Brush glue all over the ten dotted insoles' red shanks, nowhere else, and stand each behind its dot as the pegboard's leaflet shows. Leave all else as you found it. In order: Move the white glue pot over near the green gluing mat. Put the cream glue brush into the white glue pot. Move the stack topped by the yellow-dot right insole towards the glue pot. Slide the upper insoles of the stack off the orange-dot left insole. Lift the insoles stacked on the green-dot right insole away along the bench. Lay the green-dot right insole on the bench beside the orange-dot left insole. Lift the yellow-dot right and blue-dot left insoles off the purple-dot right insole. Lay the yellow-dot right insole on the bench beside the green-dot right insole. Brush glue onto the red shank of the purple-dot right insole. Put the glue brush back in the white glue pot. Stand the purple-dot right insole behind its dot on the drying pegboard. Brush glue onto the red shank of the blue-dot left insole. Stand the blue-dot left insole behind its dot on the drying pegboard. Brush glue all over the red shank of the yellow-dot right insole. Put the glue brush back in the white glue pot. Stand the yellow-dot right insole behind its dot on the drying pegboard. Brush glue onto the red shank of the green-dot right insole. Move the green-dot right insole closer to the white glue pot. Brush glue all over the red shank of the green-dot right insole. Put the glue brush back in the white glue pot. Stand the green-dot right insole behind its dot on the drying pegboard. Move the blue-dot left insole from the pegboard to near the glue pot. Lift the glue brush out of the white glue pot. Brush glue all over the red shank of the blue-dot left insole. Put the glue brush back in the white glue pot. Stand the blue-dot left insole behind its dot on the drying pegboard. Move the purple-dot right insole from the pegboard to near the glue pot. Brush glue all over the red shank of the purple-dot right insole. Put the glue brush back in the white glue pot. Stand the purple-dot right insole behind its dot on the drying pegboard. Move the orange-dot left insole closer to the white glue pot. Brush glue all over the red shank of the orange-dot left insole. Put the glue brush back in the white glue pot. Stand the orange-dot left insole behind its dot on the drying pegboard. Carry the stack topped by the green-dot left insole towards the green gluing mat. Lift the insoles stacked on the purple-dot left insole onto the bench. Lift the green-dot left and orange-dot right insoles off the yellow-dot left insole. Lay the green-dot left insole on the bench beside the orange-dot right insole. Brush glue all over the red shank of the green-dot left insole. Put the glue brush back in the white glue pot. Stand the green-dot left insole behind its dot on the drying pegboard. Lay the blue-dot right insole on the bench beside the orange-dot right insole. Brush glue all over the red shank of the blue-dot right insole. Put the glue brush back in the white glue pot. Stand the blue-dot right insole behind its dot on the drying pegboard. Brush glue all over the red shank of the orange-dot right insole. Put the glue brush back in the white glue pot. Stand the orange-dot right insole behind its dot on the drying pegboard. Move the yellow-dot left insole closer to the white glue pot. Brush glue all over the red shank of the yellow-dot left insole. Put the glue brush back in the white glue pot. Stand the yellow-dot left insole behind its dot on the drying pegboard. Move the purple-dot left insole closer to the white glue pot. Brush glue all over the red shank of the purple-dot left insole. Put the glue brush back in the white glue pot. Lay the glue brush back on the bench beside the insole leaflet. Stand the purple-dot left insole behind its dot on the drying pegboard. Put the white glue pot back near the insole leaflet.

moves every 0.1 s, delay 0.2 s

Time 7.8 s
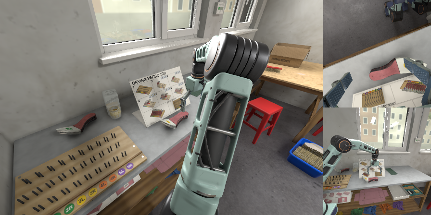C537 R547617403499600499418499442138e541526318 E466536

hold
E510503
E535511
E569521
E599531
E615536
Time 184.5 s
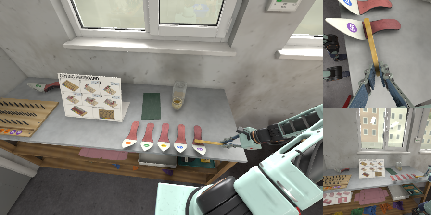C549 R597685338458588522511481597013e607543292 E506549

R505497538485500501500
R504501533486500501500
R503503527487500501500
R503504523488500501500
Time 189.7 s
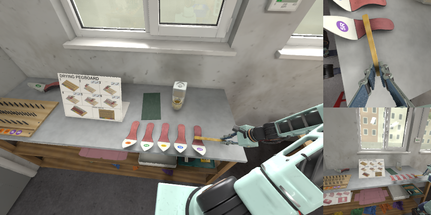C549 R597684342468589531510471595013e608540286 E506549

R500500497493500500500
hold
hold
R500491501500500501500
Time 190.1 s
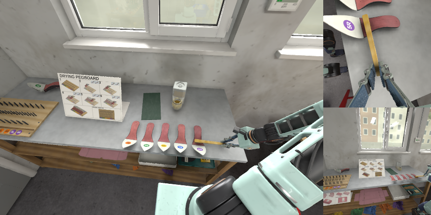C549 R597685337467591524511478597013e605539291 E506549

R501483504499500504500
R503486511497499510500
R504494517496498516500
R505498519495498518500
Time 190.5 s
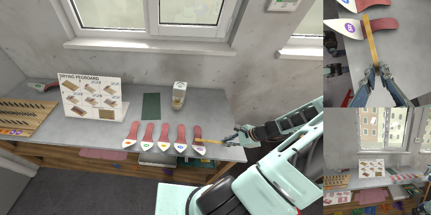C549 R597681338465591523511479597013e602537292 E506549

R504498519495498518500
R504499519495498518500
R504499519495498518500
R504499517496499515500
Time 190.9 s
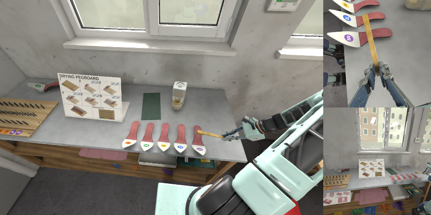C549 R598679346442580515512490599013e607549300 E506549

R503499513498500512500
R501500507499500507500
hold
hold
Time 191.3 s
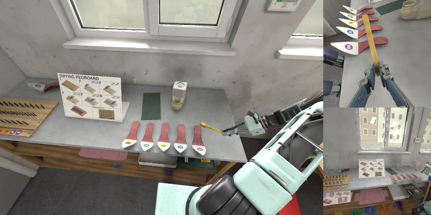C549 R600678353425566508511499599013e612566305 E506549

hold
R495495505500500498500
R488489511500500495500
R479481520499500491500
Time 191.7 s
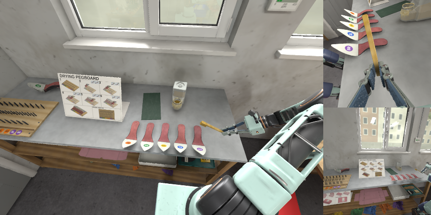C549 R600678354424564508511500599013e613568306 E506549

R472474527499499489500
R469471530499499488500
R468470530499500488500
R469470530499500488500
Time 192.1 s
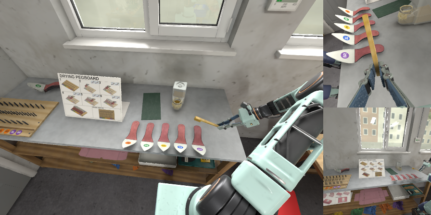C549 R592671362432573508510499599013e603555309 E506549

R469470530498499488500
R469470530498499488500
R469471529499500488500
R468471530499500488500
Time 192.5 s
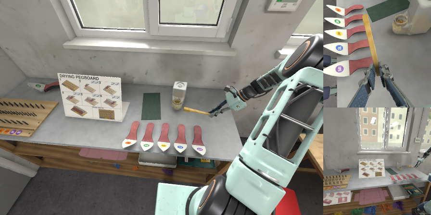C549 R577658375447585505509499600013e584539313 E506549

R469471530499499488500
R469470531499499488500
R469470529499500488500
R468471529499500488500
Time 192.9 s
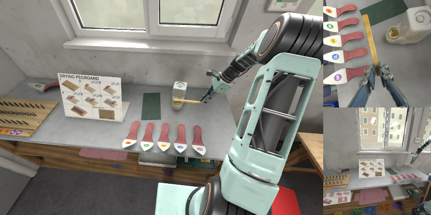C549 R563645388464593503508500600013e566532315 E506549

R471473528499500488500
R477479522499499491500
R485486514499499494500
R494494507
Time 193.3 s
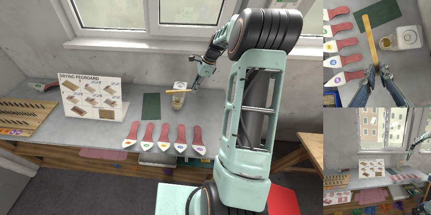C549 R550632400482598502508500600013e551531318 E506549

hold
R500500500
hold
R500499500500500499500
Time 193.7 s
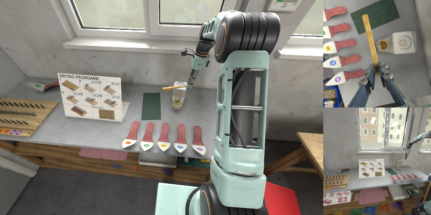C549 R546629404487599500507500600013e547533320 E506549

R499499502500500495500
R498500504499500491500
R498500505499501486500
R498500506498501483500
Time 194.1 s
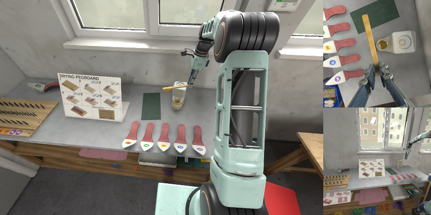C549 R546628404490600501507500600013e545532320 E506549

R497499506498500482500
R497500506498500482500
R497499506499500482500
R497499506499500482500
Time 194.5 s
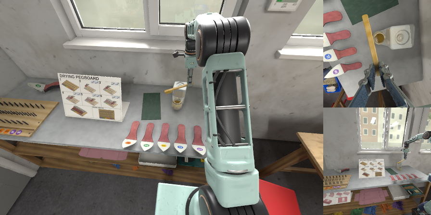C549 R545628406510599499508501600013e535536323 E506549

R497499506498500482500
R497499507498500482500
R497499507499500482500
R497499506499500482500
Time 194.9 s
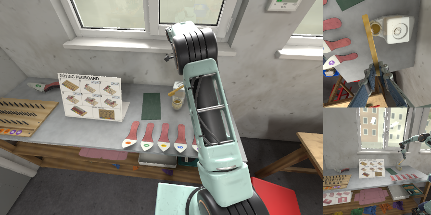C549 R544628409536593497508500600013e523544326 E506549

R497499506498501482500
R497499506498501482500
R497504505499500484500
R496509504499499487500
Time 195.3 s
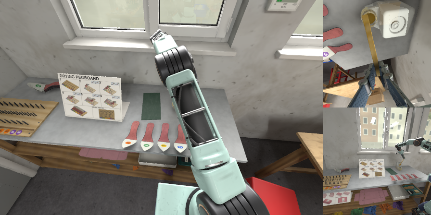C549 R542627412563578494508500600013e513557331 E506549

R496517503
R497523501500500499500
R499524500501500502500
R500523500501500505500
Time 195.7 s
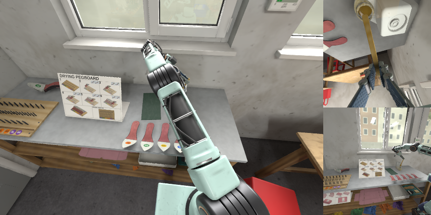C549 R541631414576564494508500600013e508571334 E506549

R502523500500500507500
R504521500500500507500
R505518500501500507500
R506514500501500508500
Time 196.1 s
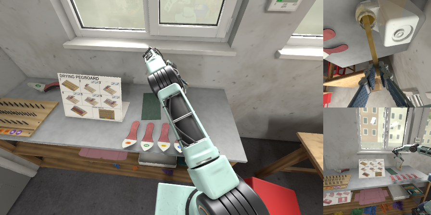C549 R541640414573568494508500600013e508573334 E506549

R508511500501500508500
R508510499501500508500
R508509499501500508500
R509508499501500508500
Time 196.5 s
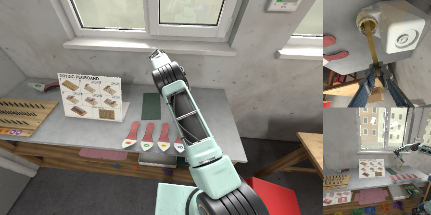C549 R544648414564576494509500600013e512568335 E506549

R508507499501500508500
R506506499500499506500
R503503500500499503500
R501501500500500501527
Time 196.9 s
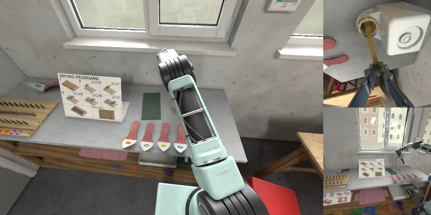C549 R547652413555584495509500600013e517563334 E506549

hold
hold
R500500500
hold
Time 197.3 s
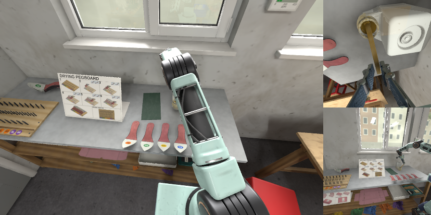C549 R548653413552585496508500600025e518562334 E506549

hold
hold
hold
R500499500
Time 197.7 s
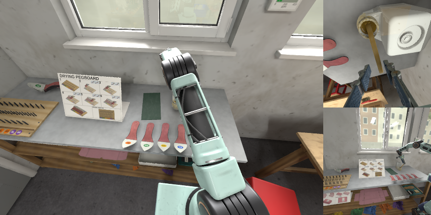C549 R548653413552585496508500600040e518562334 E506549

R496493500
R492485501500500501506
R494478501501500508500e515480495
R501475501502500517500e530468493
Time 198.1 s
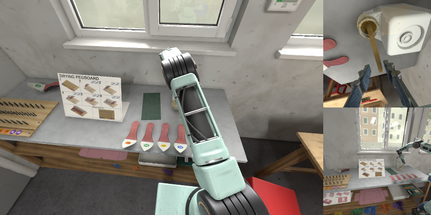C549 R547652413552585495508500600040e518561334 E506549

R511482500502500525500
R515492500503500530500
R517500500503500531500
R516504500503500530500
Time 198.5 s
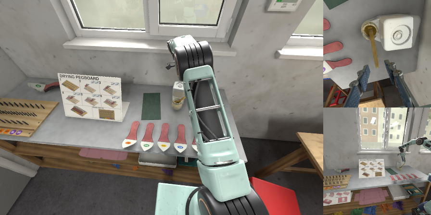C549 R547643414532595497508500600046e529550332 E506549

R512506500502500523500
R508506500502500515500
R503504500501500508500
hold
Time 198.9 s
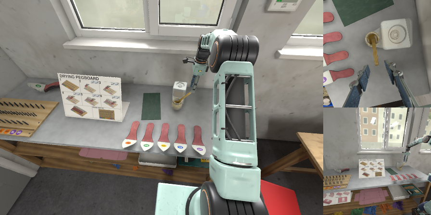C549 R553644414491600500508500600046e551546330 E506549

hold
hold
hold
hold
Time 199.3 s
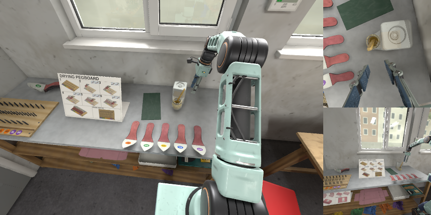C549 R555645414484599501508500600046e555547330 E506549

hold
hold
hold
hold
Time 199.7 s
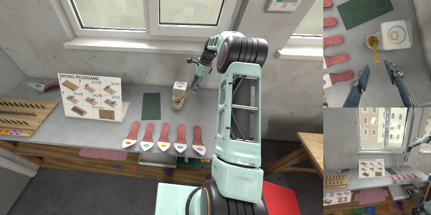C549 R555645414484599501508500600046e555547330 E506549

hold
hold
hold
hold
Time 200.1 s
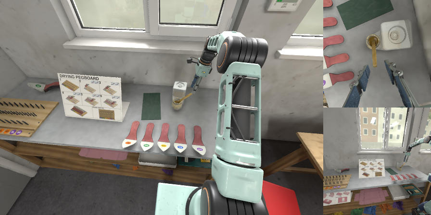C549 R555645414484599501508500600046e555547330 E506549

hold
hold
hold
hold
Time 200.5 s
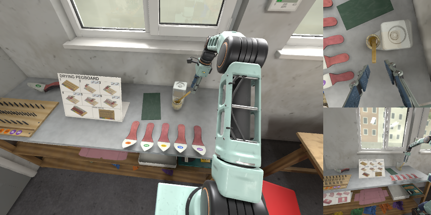C549 R555645414484599501508500600046e555547330 E506549

hold
hold
hold
hold
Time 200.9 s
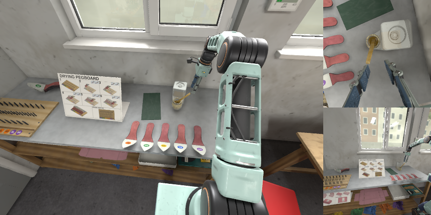C549 R555645414484599501508500600046e555547330 E506549

hold
hold
hold
hold
